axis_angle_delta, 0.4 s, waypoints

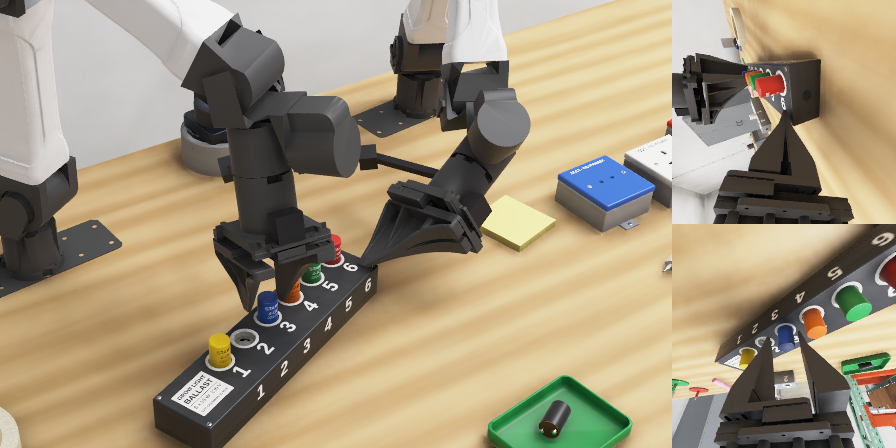R 329 -171 65, 30 -7 -95, 18 98 -1, 36. L 331 -31 48, 16 -88 -44, 18 46 -87, 0. Camera 1039 -687 793, -61 53 -59, 63 77 3

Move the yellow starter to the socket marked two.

right position: 1.4 -3.3 2.5; rotation: 0.14 -0.04 -0.99 2.4
left position: 0.0 0.0 0.0; rotation: 0.36 -0.73 -0.57 0.1
